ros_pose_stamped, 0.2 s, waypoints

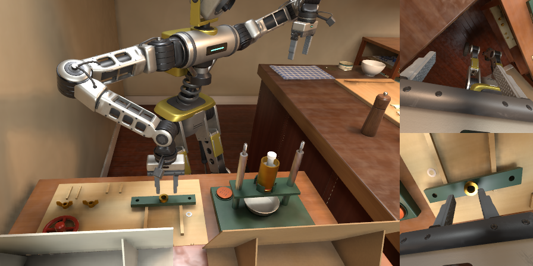R 275 -393 78, 2 -1 -100, -65 -76 0, 43. L 318 256 411, 0 0 -100, 0 -100 0, 110. Base. Camera 775 -802 703, -57 63 -54, 72 69 5
right_pose: {position: {x: 0.2753, y: -0.3926, z: 0.0781}, orientation: {x: 0.938, y: -0.346, z: 0.013, w: 0.002}}
right_gripper: {position: 0.0431}
left_pose: {position: {x: 0.3179, y: 0.2561, z: 0.4107}, orientation: {x: 1.000, y: 0.001, z: 0.000, w: 0.001}}
left_gripper: {position: 0.1100}
base: {forward: 0.0000, left: 0.0000, turn_left: 0.000}

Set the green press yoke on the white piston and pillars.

right_pose: {position: {x: 0.2704, y: -0.4013, z: 0.0721}, orientation: {x: 0.939, y: -0.344, z: 0.002, w: 0.001}}
left_pose: {position: {x: 0.3177, y: 0.2562, z: 0.4108}, orientation: {x: 1.000, y: 0.001, z: 0.000, w: 0.000}}
base: {forward: 0.0000, left: -0.0001, turn_left: 0.000}
